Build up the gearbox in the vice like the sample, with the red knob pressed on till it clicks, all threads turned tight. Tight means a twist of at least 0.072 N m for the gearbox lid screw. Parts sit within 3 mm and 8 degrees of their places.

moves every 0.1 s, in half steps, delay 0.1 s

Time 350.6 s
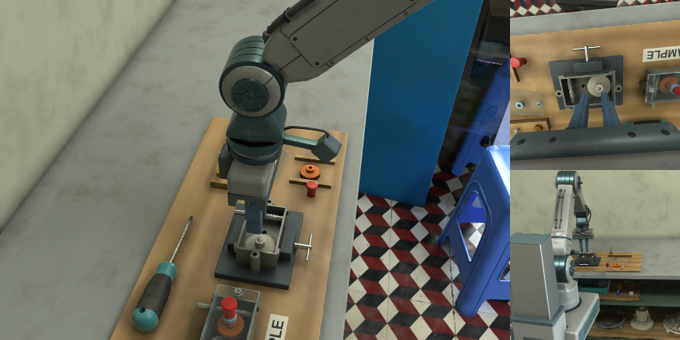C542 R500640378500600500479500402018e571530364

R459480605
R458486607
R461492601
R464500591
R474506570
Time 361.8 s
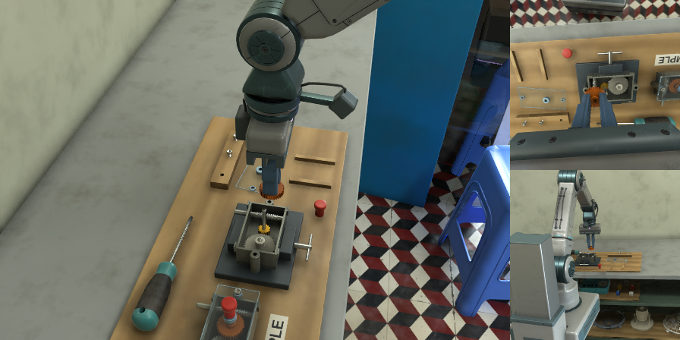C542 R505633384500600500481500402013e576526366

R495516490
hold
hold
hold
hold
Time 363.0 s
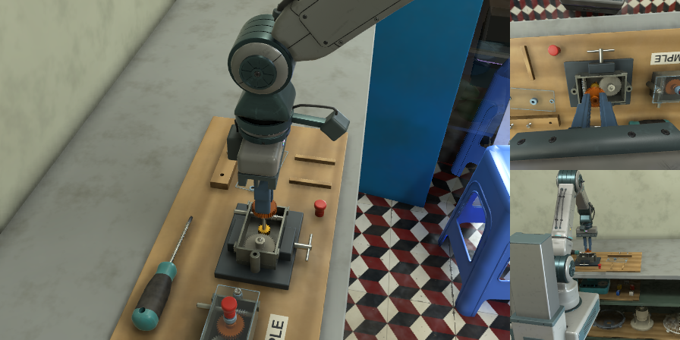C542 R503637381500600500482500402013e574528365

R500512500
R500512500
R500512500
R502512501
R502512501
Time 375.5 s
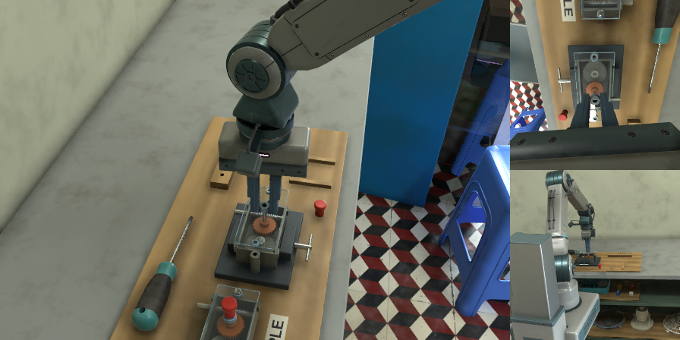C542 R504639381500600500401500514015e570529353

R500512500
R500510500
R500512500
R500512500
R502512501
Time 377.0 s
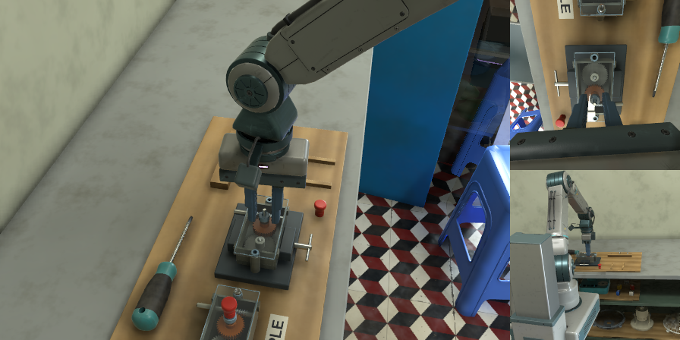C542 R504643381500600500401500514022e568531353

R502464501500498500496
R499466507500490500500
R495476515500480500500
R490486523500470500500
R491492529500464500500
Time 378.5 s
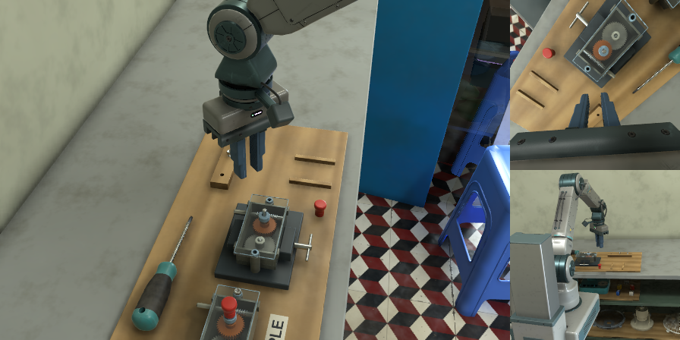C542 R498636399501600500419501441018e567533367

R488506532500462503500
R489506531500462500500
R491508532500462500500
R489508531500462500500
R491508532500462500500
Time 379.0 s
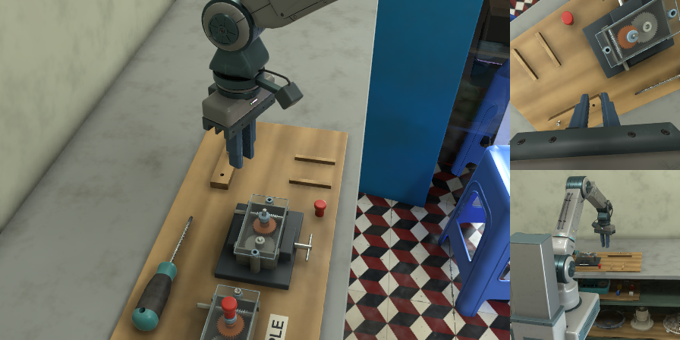C542 R495638407500600500444500417018e566537374

R489508531500462500500
R491510532500462500500
R489508531502462501500
R489510531500460500500
R489510531500460500500
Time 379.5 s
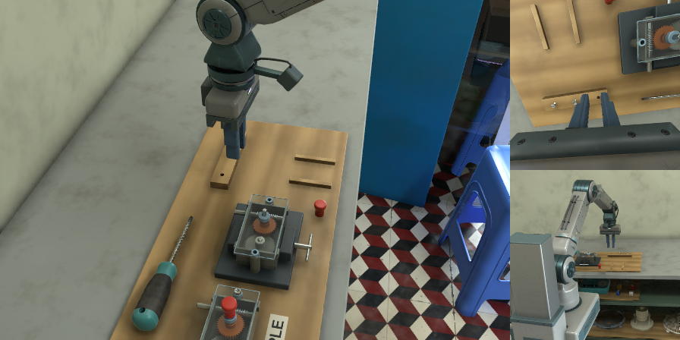C542 R493640415500600500475500403018e564542381

R491510532500462500500
R489512531502462501500
R491512529499462502500
R491514529500462500500
R492514528500462500500
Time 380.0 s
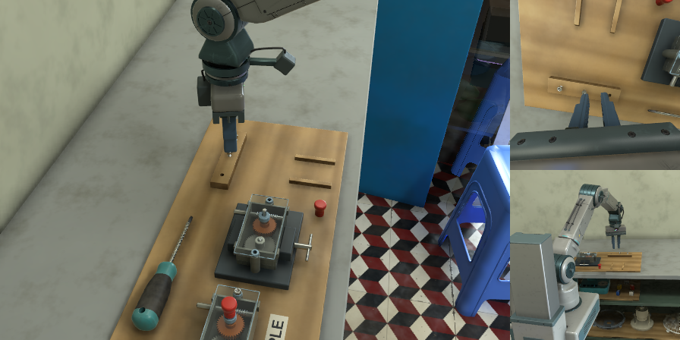C542 R490643423500600500509500400018e563548388

R493514520502462501500
R495512515499468502500
R498510509500474500500
hold
R498502499500494500500
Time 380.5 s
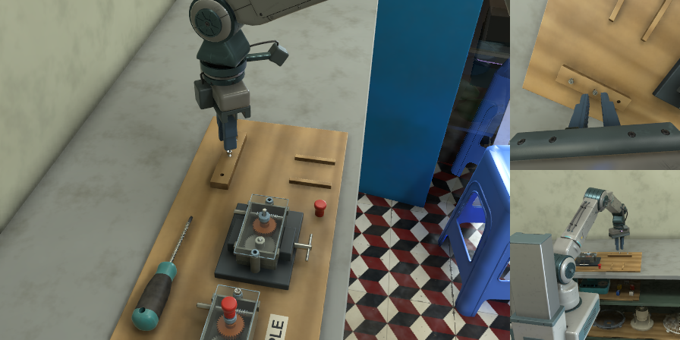C542 R489646427500600500536500407018e562553392

hold
hold
R503514500
R503524500
R503530500
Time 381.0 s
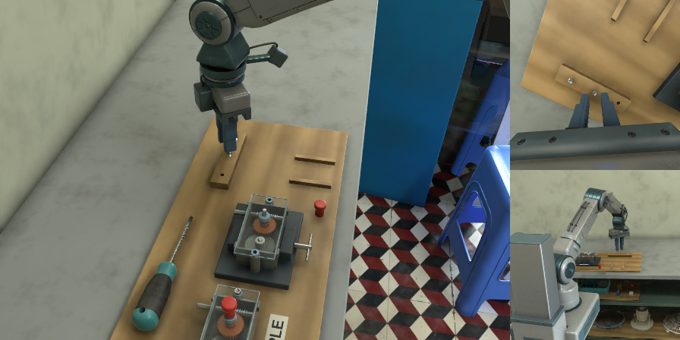C542 R489648427500600500537500407018e562553393

R500524500
R500514500
hold
hold
R500500500502500501482
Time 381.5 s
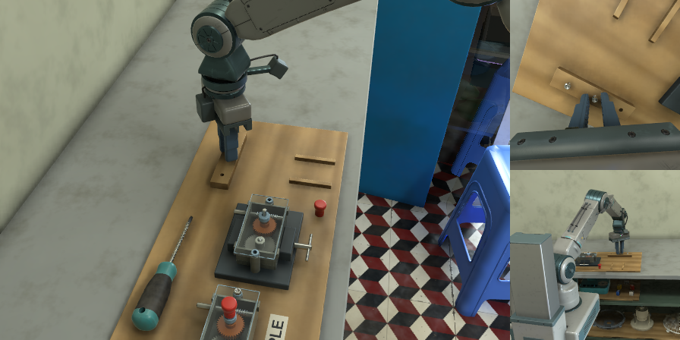C542 R489652427500600500537500407018e561555393

hold
hold
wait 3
R500492500
R500480500
R500462500
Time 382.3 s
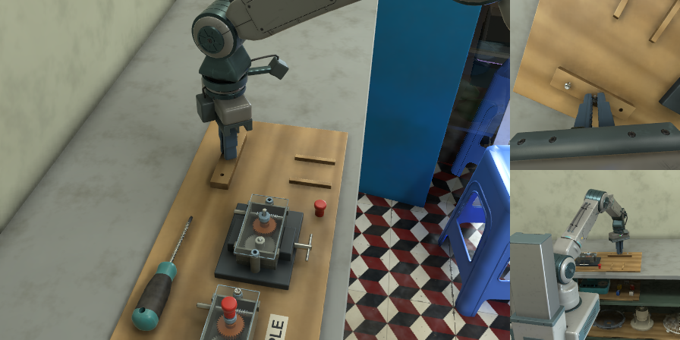C542 R489652427500600500537500407008e561555393

R501450498500498500500
R506452490498490499500
R512460476500480500500
R517470462500470500500
R521476452500466500500
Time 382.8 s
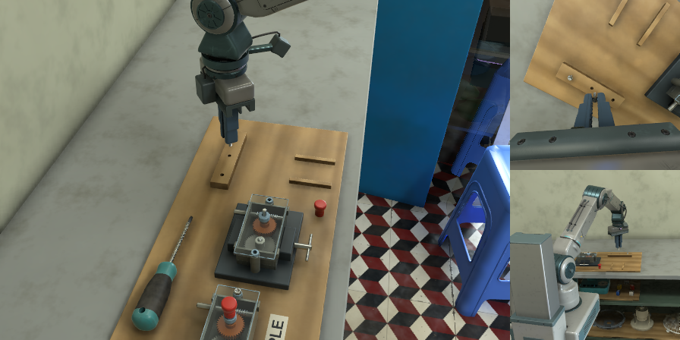C542 R490641425500600500543500410008e564549391

R524482447498464499500
R526486446500462500500e529464491
R527488447500462500500e528466489
R526490446500462500500e526468485
R524492444500464500500
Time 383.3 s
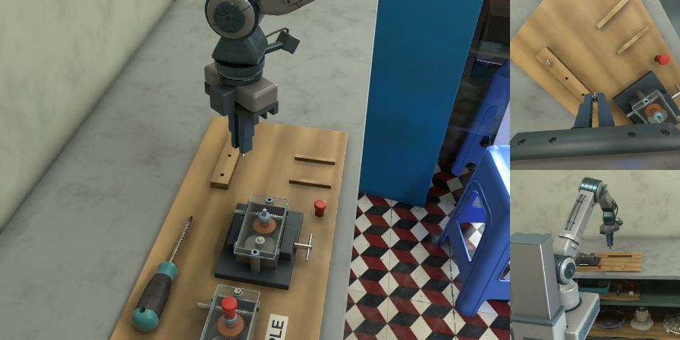C542 R496637412500600500569500428008e571539388

R526496443500464500500
R526498446500462500500
R526500446498462499500
R523502451500462500500
R521506457500464500500
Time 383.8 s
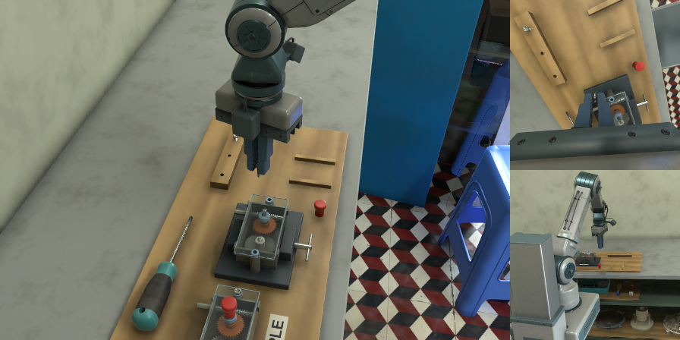C542 R502636398500600500589500454008e577532383

R515510471500470500500
R509512481500476500500
R504508493500486500500
hold
R500500500
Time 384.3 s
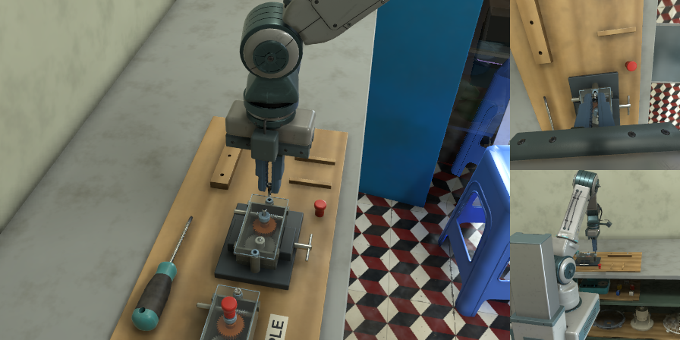C542 R506638391500600500597500477008e578530382

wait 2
R500502500
R500504500
R498508499
R498510499
R500512500
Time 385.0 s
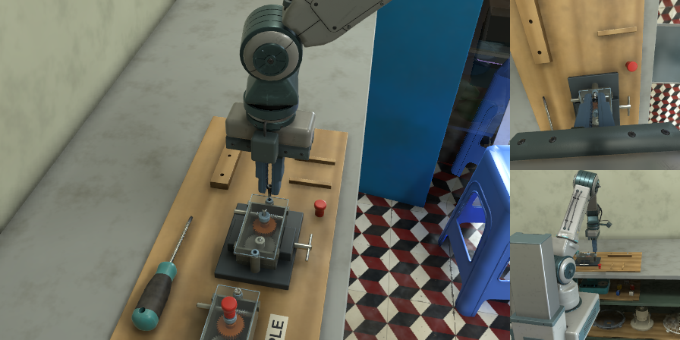C542 R506639391500600500597500477008e578531383

R502512501
R500512500
R500512500
R500512500
R500512500
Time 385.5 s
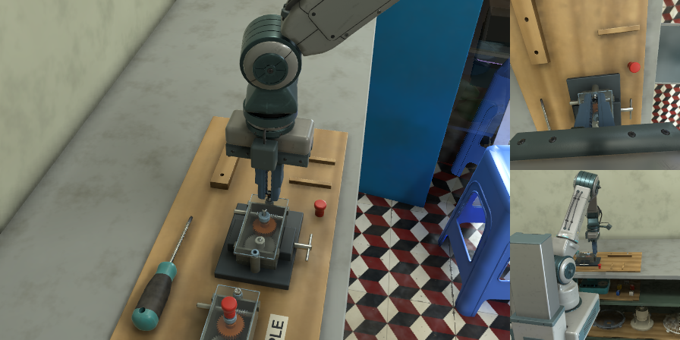C542 R506642391500600500597500477008e577532383

R500510500
hold
R500500500
hold
hold
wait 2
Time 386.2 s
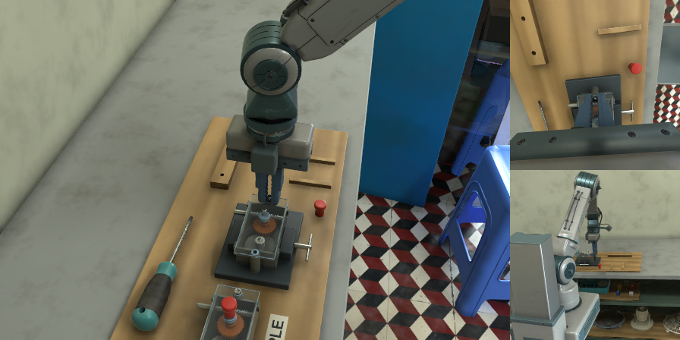C542 R506643391500600500597500477008e576533383

hold
R500500500500542500500
R500502500498586499500
R500502500500612500500
R500502500500612500500
R500502500500612500500
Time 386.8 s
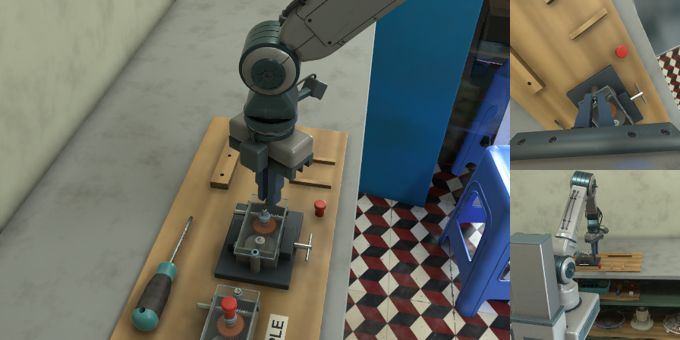C542 R506643391500600500569500427008e575532379

R498502499498612499500
R498502499498612499500
R498502499498612499500
R500502500500612500500
R500502500500612500500
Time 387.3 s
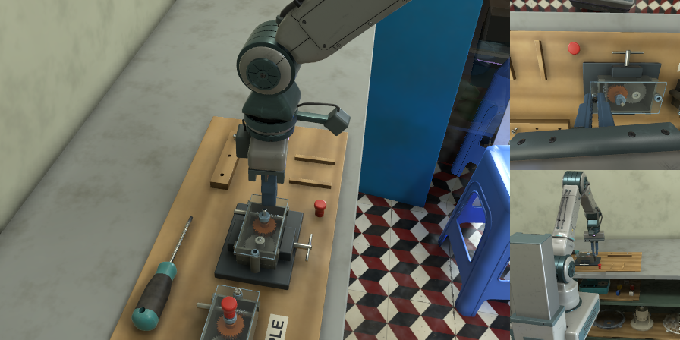C542 R506643391500600500478500402008e572531371

R500502500500612500500
R500502500498612499500
R500502500498612499500
R500502500498614499500
R500502500501614498500
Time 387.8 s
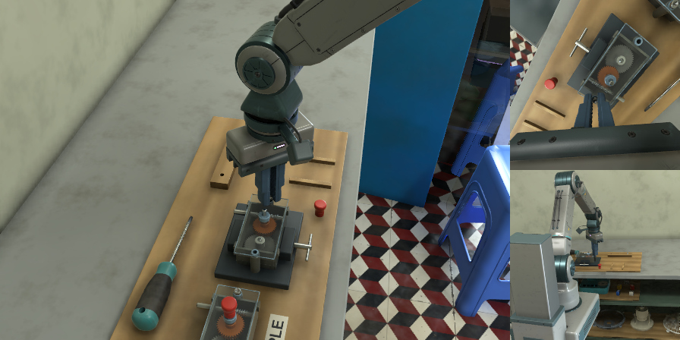C542 R506643391500600500407500463008e569531362

R500502500501612498500
R500502500500612500500
R500502500500612500500
R500502500498612499500
R500502500498612499500
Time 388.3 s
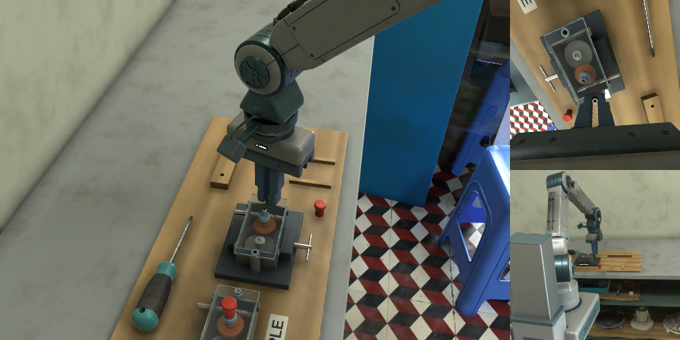C542 R506643391500600500418500557008e566532354

R500500500500612500500
R500500500501604498510
R498500499500568500507
R500500500500522500500
R502498501500460500500
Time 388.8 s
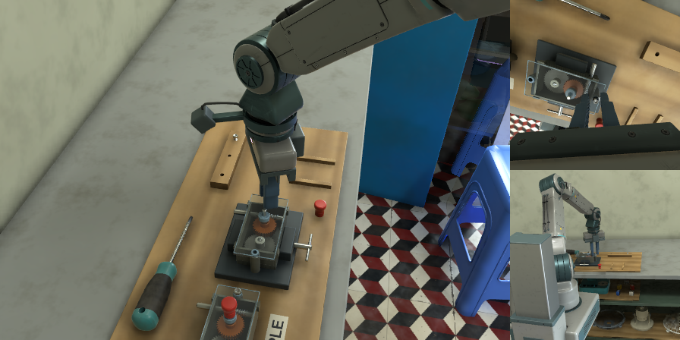C542 R505643391500600500483500598015e563535346

R502498501500410500500
R499496502500384500500
R499498502500380500500
R500498500500380500500
R500498500499380502500
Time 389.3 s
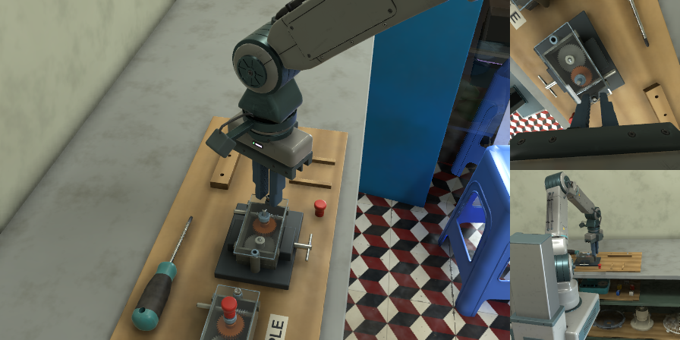C542 R506643391500600500417500555015e565533352

R500498500499380502500
R500500500500380500500
R500500500502380501500
R500498500502380501500
R502498501500380500500
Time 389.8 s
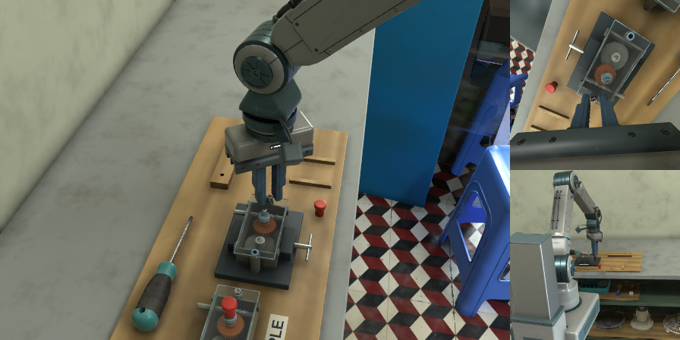C542 R505643391500600500410500455015e569531361

R500500500500380500500
R500500500500380500500
R501500498500380500500
R500500500500380500500
R500500500500380500500
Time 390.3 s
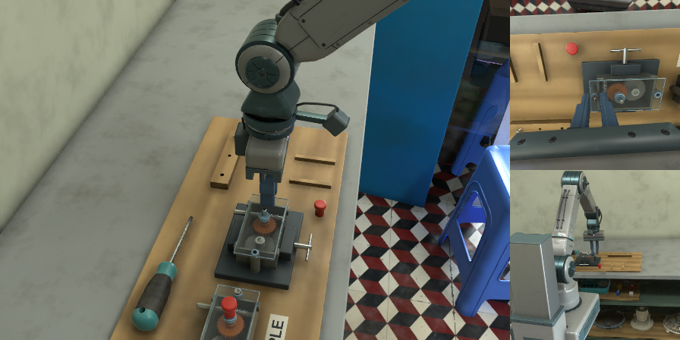C542 R506643391500600500494500400015e572530370

R502500501500380500500
R502500501500380500500
R500500500500380500500
R500500500499380502500
R500498500499382502500
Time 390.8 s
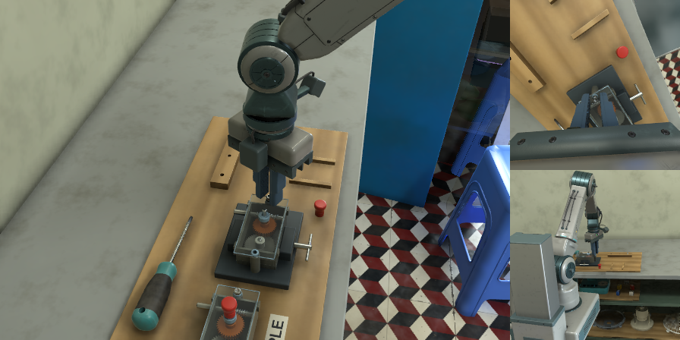C542 R505643391500600500583500445015e575531379

R502500501500382500500
R500500500500380500500
R500500500500380500500
R500500500499380502500
R500502500499380502500
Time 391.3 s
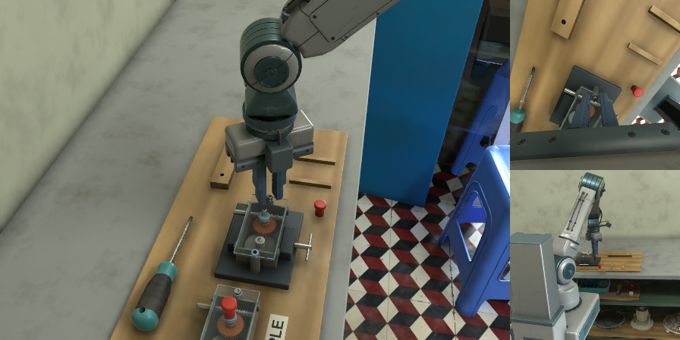C542 R506643391501600500590500544015e578534388

R500502500500380503500
R500500500502388501500
R501500498500426500500
hold
R500500500500496500500
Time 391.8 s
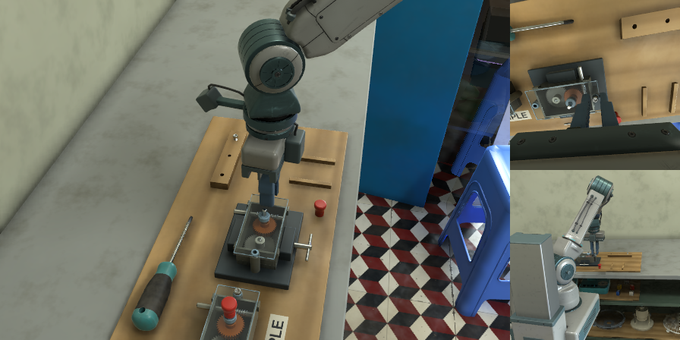C542 R506643391500600500526500596015e580538397

hold
R500500500
R502500501500500500485
hold
R500500500
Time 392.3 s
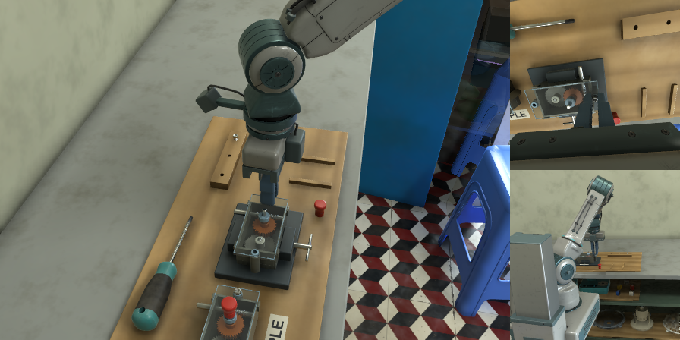C542 R506643391500600500526500597008e580538397

hold
R500500500500524500500
R500500500500568500500
R500500500500602500500
R500500500500616500500
R500500500498616499500
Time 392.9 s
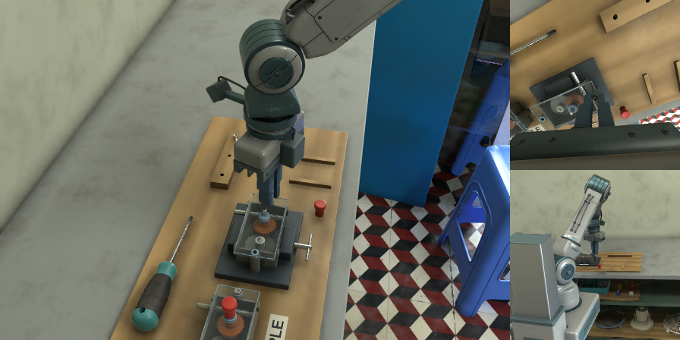C542 R506643391500600500561500579008e579536394

R500500500498616499500
R500500500501616498500
R500500500501618498500
R500500500501618498500
R500500500498616499500
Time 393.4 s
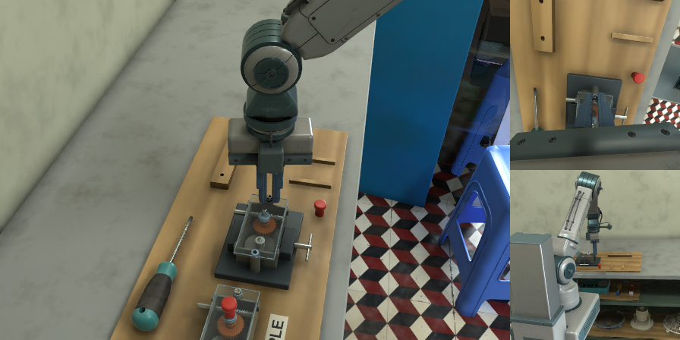C542 R506643391500600500599500490008e576533384

R500500500500616500500
R500500500500616500500
R500500500501616498500
R500500500498616499500
R500502500498618499500
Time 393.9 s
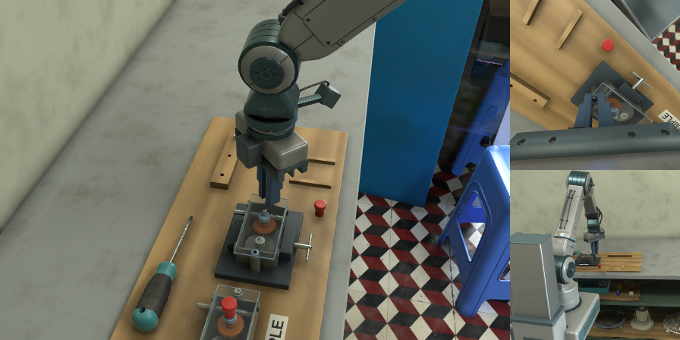C542 R506643391500600500544500410008e574531375

R500502500500618500500
R500502500501616498500
R500502500500616500500
R500502500498616499500
R498502499498616499500
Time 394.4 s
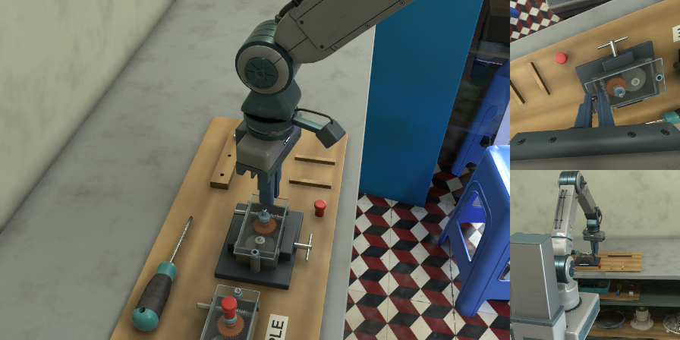C542 R506643391500600500446500416008e571530366

R498502499498616499500
R498502499500618500500
R500502500500618500500
R500502500501616498500
R500502500501616498500
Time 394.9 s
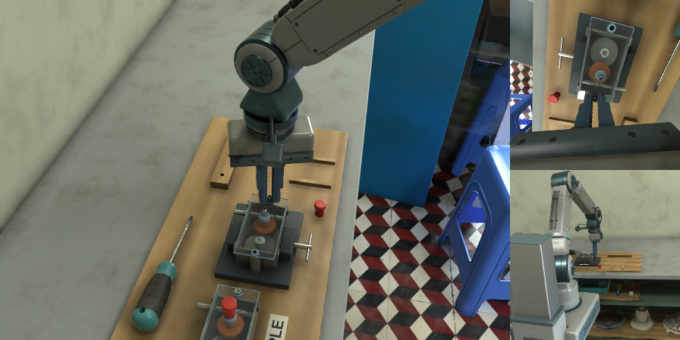C542 R506643391500600500400500502008e568531358

R498502499500616500500
R498502499500616500500
R498502499500616500500
R498502499500592500510
R498502499500550500507
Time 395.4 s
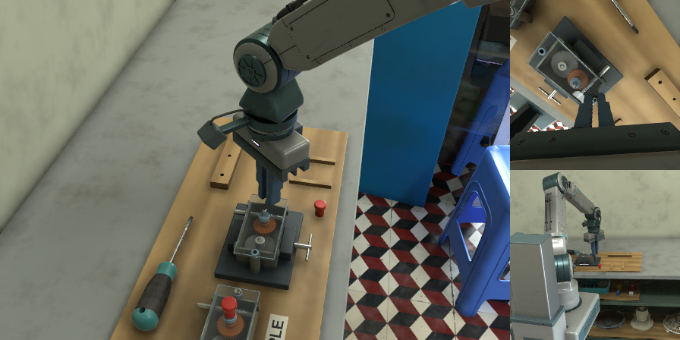C542 R506643391500600500448500586008e564534348

hold
hold
R502498501500474500500
R502498501500430500500
R502498501500396500500
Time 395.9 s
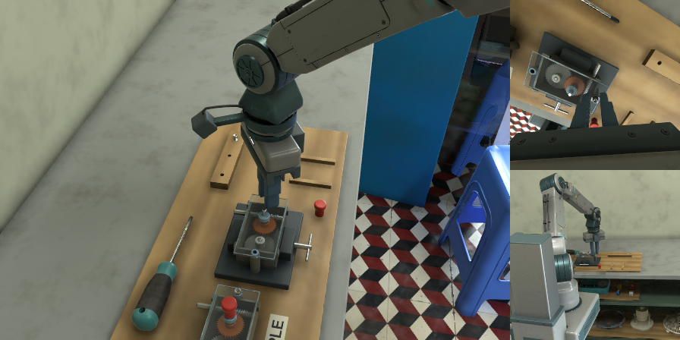C542 R506643391500600500464500593015e563535347

R500498500500382500500
R500498500500380500500
R500498500499380502500
R502500501499380502500
R500500500500380500500
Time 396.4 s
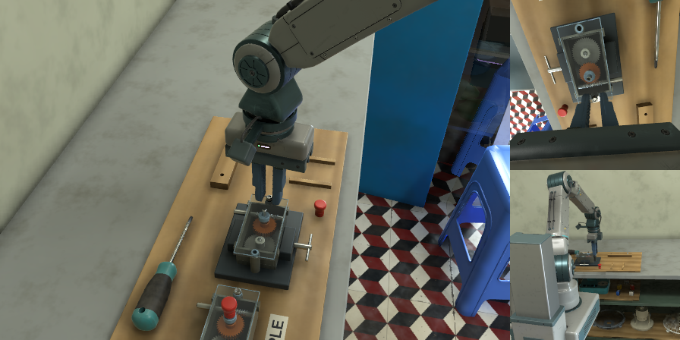C542 R506643391500600500402500522015e567532356

R500500500500380500500
R500498500500380500500
R500500500500380500500
R500500500500380500500
R500500500499380502500
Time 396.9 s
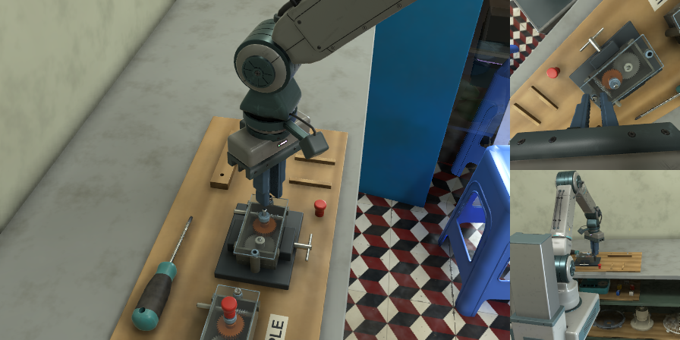C542 R506643391500600500432500427015e570530365

R502500501499380502500
R500500500500380500500
R500500500500380500500
R500500500500380500500
R502500501499380502500
